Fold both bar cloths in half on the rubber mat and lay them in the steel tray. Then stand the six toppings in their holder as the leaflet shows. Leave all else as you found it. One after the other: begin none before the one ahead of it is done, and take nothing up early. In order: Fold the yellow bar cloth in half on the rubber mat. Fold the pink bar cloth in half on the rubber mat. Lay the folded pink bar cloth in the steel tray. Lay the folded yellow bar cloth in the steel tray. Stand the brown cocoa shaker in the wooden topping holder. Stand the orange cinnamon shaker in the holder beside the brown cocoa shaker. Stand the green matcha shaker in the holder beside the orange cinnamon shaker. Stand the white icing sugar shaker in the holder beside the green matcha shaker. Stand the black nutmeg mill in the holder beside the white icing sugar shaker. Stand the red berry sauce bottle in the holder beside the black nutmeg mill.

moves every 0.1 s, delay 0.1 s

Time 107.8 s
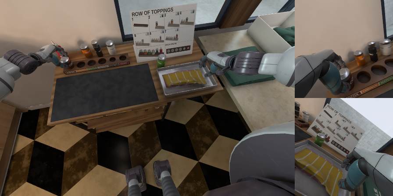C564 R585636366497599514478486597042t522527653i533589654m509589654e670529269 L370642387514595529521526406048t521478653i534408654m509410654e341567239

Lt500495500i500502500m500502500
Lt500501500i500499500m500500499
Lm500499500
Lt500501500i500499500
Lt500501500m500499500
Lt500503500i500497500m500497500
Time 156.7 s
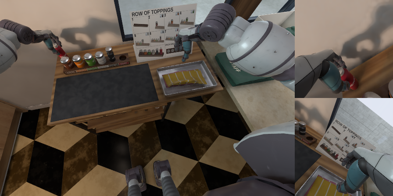C564 R545612376500600500478500598063t522516654i534600655m510600655e648581290 L353638409498600508522509403044t522473653i534408655m509409655e352564266

Lt501486497i499509499m500509498
Lt501484496i499508498m500509497
Lt501483496i499509498m500510497
Li499509498
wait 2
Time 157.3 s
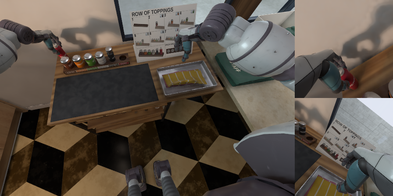C564 R545612376500600500478500598063t522516654i534600655m510600655e648581290 L353638409498600508522509403039t522471653i534412654m509412654e352564266

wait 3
L500493500
L500482500
L500466500e494484497
L501453499e492478497
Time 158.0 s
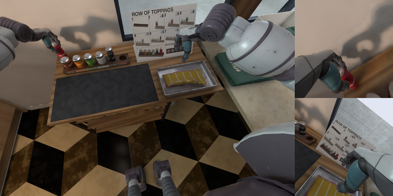C564 R545612376500600500478500597063t522516654i534600655m510600655e649581290 L353634409498600508523509403039t522472653i534412654m509412654e351563266

L501444500
L501442499
L506446500
L517454500
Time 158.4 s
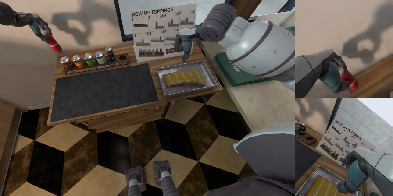C564 R545612376500600500478500597063t522516654i534600655m510600655e648581290 L353612409498600509523509403039t522472653i534412654m509412654e348555265

L531470499e500489504
L546484499e502494506
L555495499e505499509
L558501499e507503512
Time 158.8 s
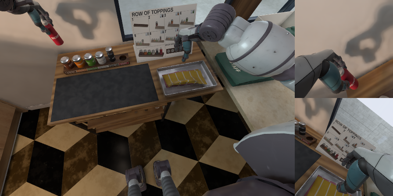C564 R545613376500600500478500598063t522516654i534600655m510600655e648581290 L367601409498600509523509403039t522472653i534412654m509412654e348550266

L558500499e508503514
L558500499e510504516
L558499499e511504517
L558498499e513503519
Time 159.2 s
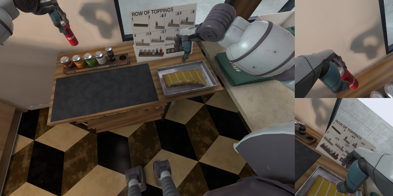C564 R545612376500600500478500598063t522516654i534600655m510600655e649581290 L391601408498600509523509403039t522472653i534412654m509412654e351552271

L558501498e514503520
L558499499
L558500499
L557499499
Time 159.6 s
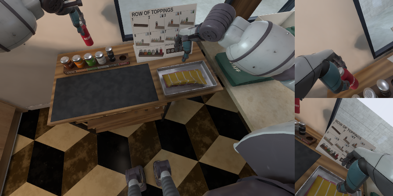C564 R545613376500600500478500598063t522516654i534600655m510600655e648581290 L414602408498600509523509403039t522472653i534412654m509412654e357553279

L557500499e522504525
L557499499e523502526
L558499499e525502527
L558500498e528504527
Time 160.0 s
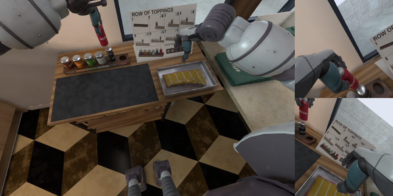C564 R545613376500600500478500598063t522516654i534600655m510600655e648581290 L437601408498600509523509403039t522472653i534412654m509412654e365555289

L552507498e527507523
L539520499e522512516
L524538499e516520508
L510547500e509523500
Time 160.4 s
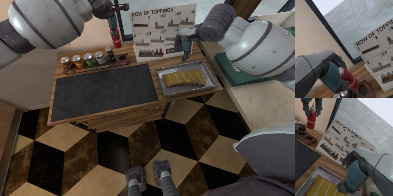C564 R545613376500600500478500598063t522516654i534600655m510600655e648581290 L456607407498600508523509403039t522472653i534412654m509412654e375558298

L501546500e505521496
L499538500e503518496
L500523500e502511497
hold
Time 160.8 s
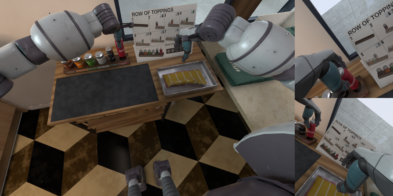C564 R545613376500600500478500598063t522516654i534600655m510600655e649581290 L458624407498600508522508403039t522472653i534412654m509412654e379567298

hold
hold
hold
hold
hold
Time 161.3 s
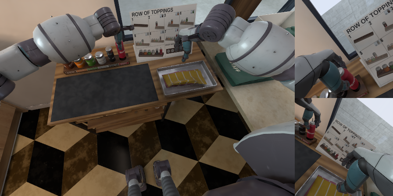C564 R545613376500600500478500598063t522516654i534600655m510600655e648581290 L458626407498600508522509403039t522472653i534412654m509412654e379568297

L500502498
L500505497
L499509497
L500512499
L500515500
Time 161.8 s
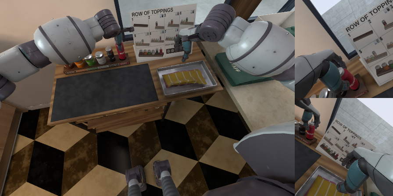C564 R545613376500600500478500597063t522516654i534600655m510600655e648581290 L457628406498600508522509403039t522472653i534412654m509412654e379569297

L500516500
L500515500
L500513499
hold
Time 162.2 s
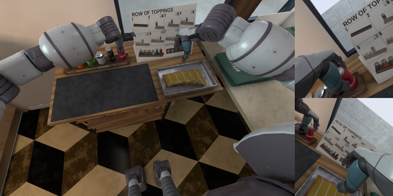C564 R545613376500600500478500598063t522516654i534600655m510600655e648581290 L457634406498600508522508403039t522472653i534412654m509412654e380573296

L500501500
L500501500
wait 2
Lt500491499i500504500m500505499
Lt500501500i500501500m500501500
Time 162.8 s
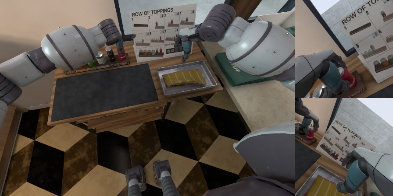C564 R545613376500600500478500598063t522516654i534600655m510600655e648581290 L457636406498600509522509403039t522471653i534412654m509412654e380574296

Li500499500m500499500
hold
Lt501500500i500499500m500499500
L500501500t500501500i500499500m500499500
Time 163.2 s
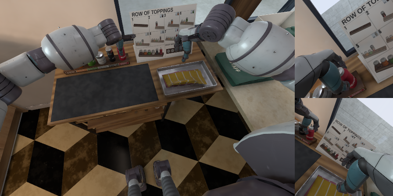C564 R545613376500600500478500598063t522516654i534600655m510600655e648581290 L457636406498600509522509403043t522473653i534410655m509410654e380574296

Lt500505500i500495500m500495500
Lt500509500i499491500m500492500
Lt500507500i499494500m500494500
Lt500503500i500498500
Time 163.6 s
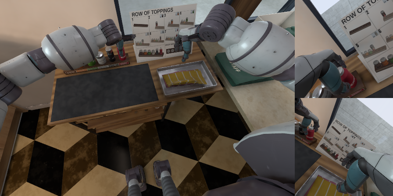C564 R545613376500600500478500598063t522516654i534600655m510600655e648581290 L457636406498600508522509403056t522480653i534403655m509404654e380574296

hold
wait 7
L500493500e498493502
L500483500
L500467500
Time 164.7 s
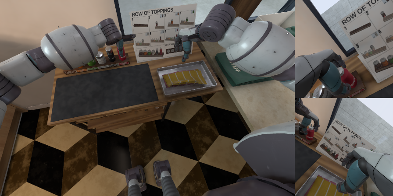C564 R545613376500600500478500597063t522516654i534600655m510600655e648581290 L457634406498600509522509403058t522481653i534403655m509402654e380573296

L500455499e494479505
L500451492e491476502
L501458477498500500500e486480496
L501474459e482489487
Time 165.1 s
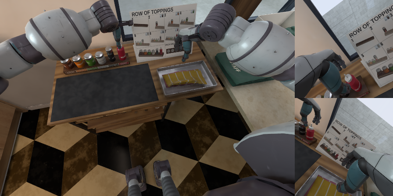C564 R545613376500600500478500597063t522516654i534600655m510600655e648581290 L457617404498600509522509403058t522481653i534403655m509402654e377565297

L501489445497500500500e478497480
L501497438496500499500e477501477
L501501436495500499500e478503477
L502502438e480503478
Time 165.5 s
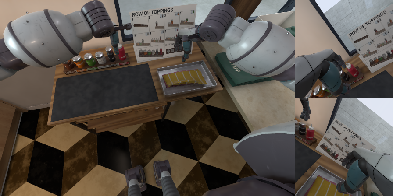C564 R545613376500600500478500597063t522516654i534600655m510600655e649581290 L458612382499600506523506403058t522481653i534403655m509402654e369563290

L502501441496500500500e483501479
L502502450496500499500e486500482
L501501462496500499500
L501502476
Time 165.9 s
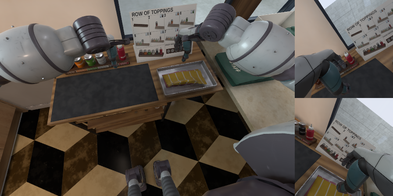C564 R545613376500600500478500597063t522516654i534600655m510600655e648581290 L459612360500600502523502403058t522481653i534403655m509402654e361564281

L500501489
hold
hold
hold
